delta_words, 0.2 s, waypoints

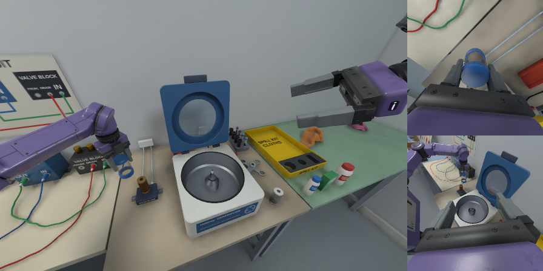R 205 110 274, -84 41 37, 27 -28 92, 94. L -332 408 388, -1 100 0, 56 1 83, 54. Base. Camera 553, 0 57 82, 100 0 0

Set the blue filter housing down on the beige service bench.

R right 0 L left 19 down 22 away 11 cw 12 close 10 B500500500
